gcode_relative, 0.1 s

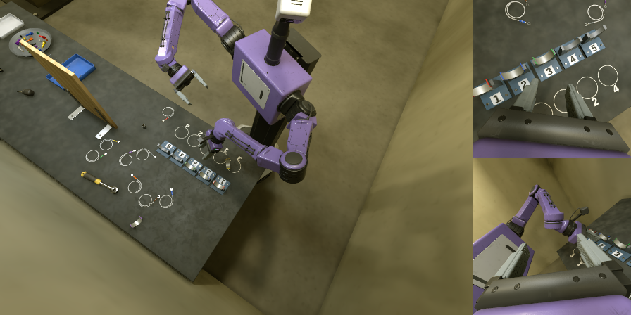R 374 -88 310, -13 99 -11, 90 7 -42, 94. L 457 78 109, 48 -13 -87, -28 -96 -1, 54. Base. Camera 649 476 1132, -28 -26 -93, -81 58 8

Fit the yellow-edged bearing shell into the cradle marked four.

T2 G91 G1 X-6.2 Y0.3 Z-0.2 A0.2 B0.2 C3.9 S54.5
